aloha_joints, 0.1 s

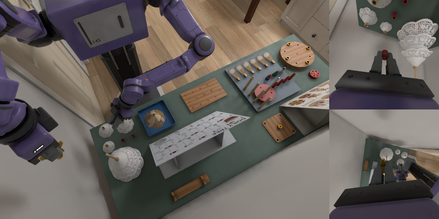R joints 143 -2 15 42 24 -123 -66, 601 -205 588, 9 -17 -98, -88 -47 0, 10. L joints 62 23 95 108 -110 -55 27, 422 -136 200, 19 -68 -71, 96 27 0, 16. Torso joints 815. Camera 768 14 973, -38 10 -92, 39 92 -6
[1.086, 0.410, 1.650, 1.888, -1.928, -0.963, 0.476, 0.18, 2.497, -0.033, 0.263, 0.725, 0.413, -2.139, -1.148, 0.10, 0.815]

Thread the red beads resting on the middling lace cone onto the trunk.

[1.180, 0.345, 1.715, 1.844, -1.897, -1.093, 0.681, 0.00, 2.499, -0.032, 0.263, 0.731, 0.410, -2.133, -1.150, 0.00, 0.816]
